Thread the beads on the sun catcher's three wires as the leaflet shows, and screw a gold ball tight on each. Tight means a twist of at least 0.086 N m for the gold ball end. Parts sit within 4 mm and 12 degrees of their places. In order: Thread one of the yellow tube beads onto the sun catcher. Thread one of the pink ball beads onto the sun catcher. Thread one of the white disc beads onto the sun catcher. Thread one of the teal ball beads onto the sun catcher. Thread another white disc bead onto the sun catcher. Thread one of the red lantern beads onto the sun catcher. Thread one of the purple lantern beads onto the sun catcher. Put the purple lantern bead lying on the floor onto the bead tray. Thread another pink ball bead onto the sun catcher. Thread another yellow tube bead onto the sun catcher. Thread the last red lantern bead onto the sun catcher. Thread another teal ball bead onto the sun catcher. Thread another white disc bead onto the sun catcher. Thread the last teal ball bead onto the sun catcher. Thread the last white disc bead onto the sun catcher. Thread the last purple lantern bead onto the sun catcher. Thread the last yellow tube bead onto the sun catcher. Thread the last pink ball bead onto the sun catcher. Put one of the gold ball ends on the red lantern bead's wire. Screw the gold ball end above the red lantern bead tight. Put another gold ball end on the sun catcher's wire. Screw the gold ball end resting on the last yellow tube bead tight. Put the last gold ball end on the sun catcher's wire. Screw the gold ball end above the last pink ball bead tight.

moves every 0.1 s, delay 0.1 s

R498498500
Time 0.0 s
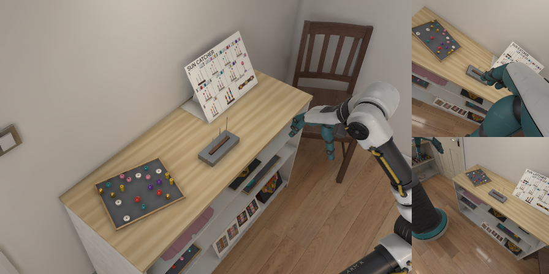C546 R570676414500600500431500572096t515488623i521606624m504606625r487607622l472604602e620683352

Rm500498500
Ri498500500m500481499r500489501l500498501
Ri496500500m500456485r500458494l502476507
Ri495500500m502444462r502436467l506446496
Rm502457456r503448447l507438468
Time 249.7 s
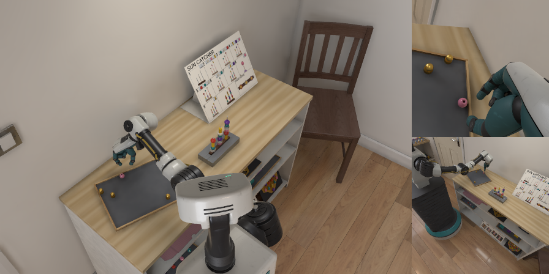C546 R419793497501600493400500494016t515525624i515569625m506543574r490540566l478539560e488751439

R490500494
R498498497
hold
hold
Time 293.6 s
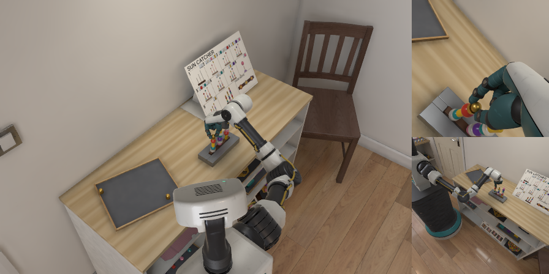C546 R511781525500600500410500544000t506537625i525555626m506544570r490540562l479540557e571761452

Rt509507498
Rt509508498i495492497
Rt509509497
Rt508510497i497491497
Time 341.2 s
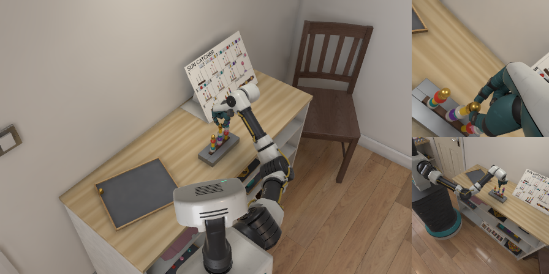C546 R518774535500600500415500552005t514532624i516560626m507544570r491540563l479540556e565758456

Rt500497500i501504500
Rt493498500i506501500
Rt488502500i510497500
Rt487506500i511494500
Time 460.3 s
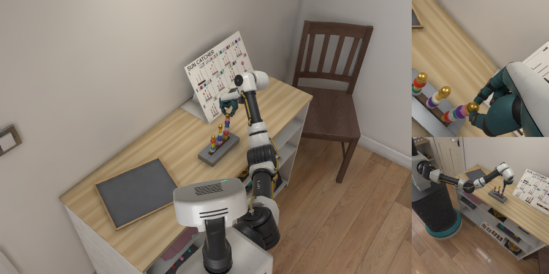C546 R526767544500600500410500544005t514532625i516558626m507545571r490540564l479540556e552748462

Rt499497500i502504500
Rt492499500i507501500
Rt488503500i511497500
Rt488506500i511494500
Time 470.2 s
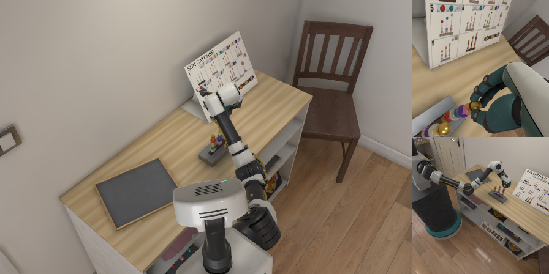C546 R526767543500600501527499596006t513537624i524558625m506558625r490543556l478542551e543765457

R500498499500515500500t510524490i497487495
R500498498500510500500
R500498498500508500500
R500498498500508500500t511524490m499487493
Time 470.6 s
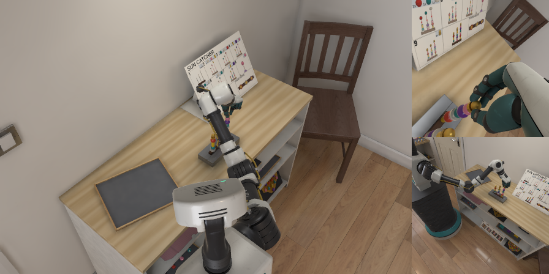C546 R526767543501600501545499589006t512537624i525558625m507558625r490543556l478542551e536764458

R500498499500507500500
R500498499500507500500
R500498498500507500500
R500498498500508500500t512524490
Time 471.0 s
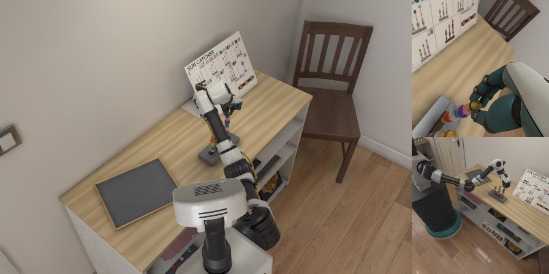C546 R526767544501600501553499585006t513537624i525558625m507558625r490543556l478542551e532764458

R500498498500508500500
R500498499500507500500
R500498499500507500500
R500498498500507500500t513524490i496487495
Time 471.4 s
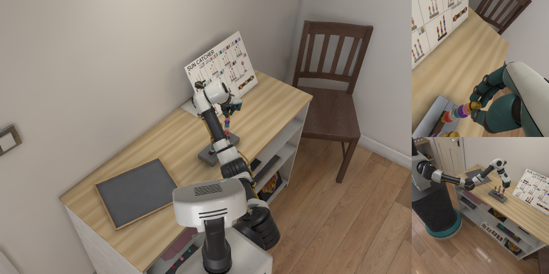C546 R526767544501600501561499579006t513537624i525558625m507558625r490543556l478542551e529762458

hold
hold
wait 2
Rt512522491i497488495
Rt506510497i498494498m499494497
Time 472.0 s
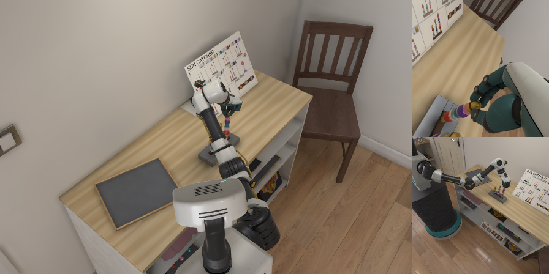C546 R526767543501600501565499576006t513537624i525558625m507558625r490543556l478542551e528762458

Rt500499500i500501500m500501500
Rt500497500i500503500m500503500
Rt501496500i500505500m501505500
Rt502491500i500508500m500509500r500498502l500499501
Rt502492499i499506500m500505500r500499504l500500503
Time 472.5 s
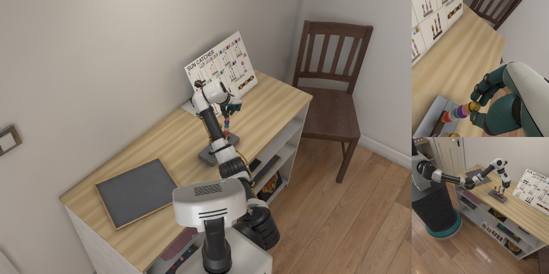C546 R526767543501600500565499576014t513533625i525562625m507562625r490543556l478542551e527762458

Rt502495500i499503500l500499504
Rt501499500i499500500r500499507l501498506
Rr500499505
Rt500501500i500499500r500499505l500499502
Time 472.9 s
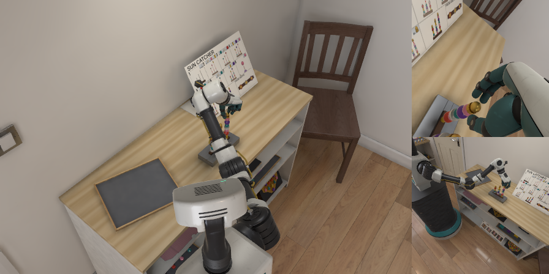C546 R526767543501600500565499576025t515527624i524566626m507566625r490541562l478540556e527761458

Rl500500502
hold
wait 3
R501498499
hold
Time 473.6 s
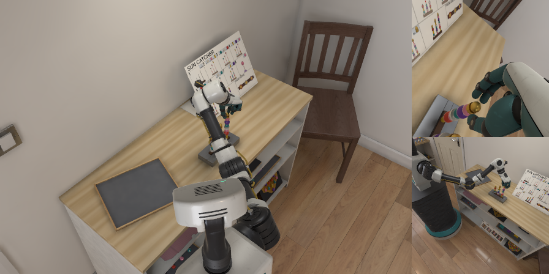C546 R526767543501600500565499576024t515527624i524566626m507566625r490540566l478539559e527761458

hold
R500497499
hold
hold
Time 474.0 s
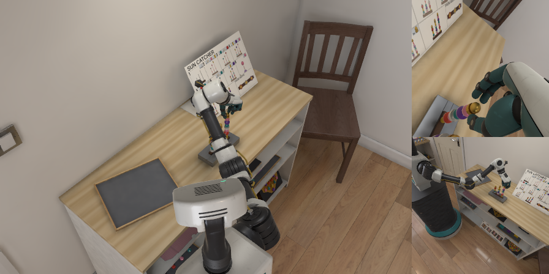C546 R526767544501600500565499576024t515527624i524566626m507566625r490540566l478539559e528761459

R500495498500497500500t500492500i500508500m500508500
R500492498500494500500t500482500i500519500m500518500
R500490497500489501500
R501492497500484501500
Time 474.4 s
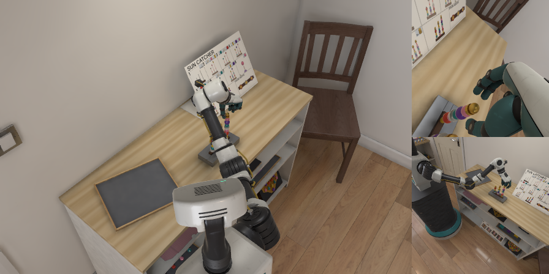C546 R526765544501600500561499579046t515517625i524578626m507578625r490540566l478539559e528761459

R502492495500481500500
R502491494500480500500
R502488491500480501500
R503486488500480501500
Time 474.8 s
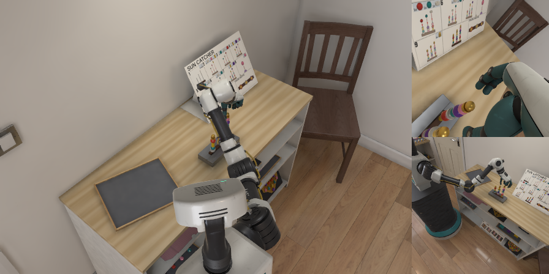C546 R527762542501600500539499592060t515509624i524584626m507584625r490540566l478539559e536763458

R505481483500479501500
R507476478500480501500
R509471471499484500500
R509470468499488500500
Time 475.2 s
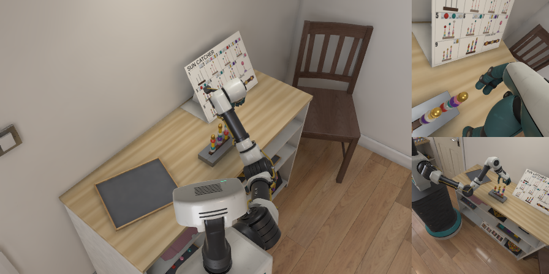C546 R529755535500600501512499599060t515509624i524584626m507584625r490540566l478539559e550762458

R508472470499493501500
R507478476500497501500
R504487486
R501494494
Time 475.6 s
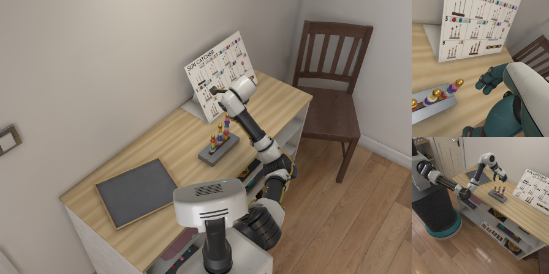C546 R532746525500600501503499600060t515509624i524584626m507584625r490540566l478539559e567755456

hold
R499498499499500500500
hold
hold
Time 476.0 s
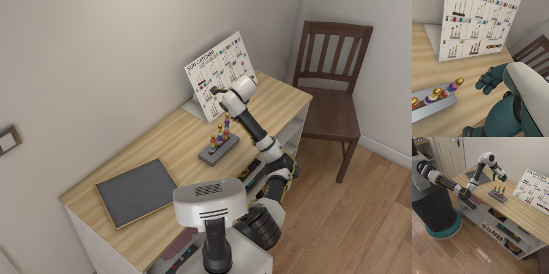C546 R531746524500600499503501600060t515509624i524584626m507584625r490540566l478539559e569753456

hold
hold
hold
hold
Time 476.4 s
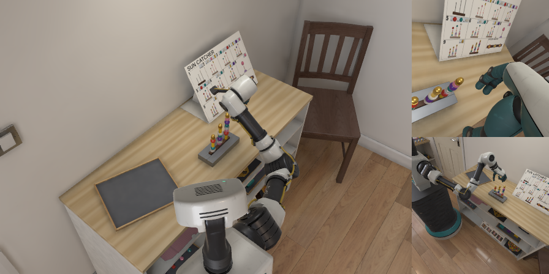C546 R532746524500600499503501600060t515509624i524584626m507584625r490540566l478539559e568754456

hold
hold
hold
hold
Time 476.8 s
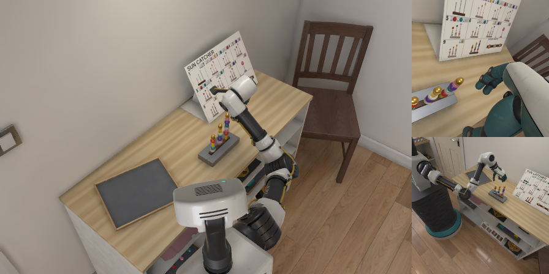C546 R532746524500600499503501600060t515509624i524584626m507584625r490540566l478539559e568754456

done
